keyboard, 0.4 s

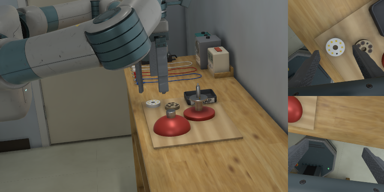R 7 401 1212, 0 100 0, 14 0 -99, 128. L -17 592 1670, 1 100 0, 95 -1 -32, 78. Camera 1423, -3 35 94, 100 8 0

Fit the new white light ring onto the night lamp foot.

L> a1 w1
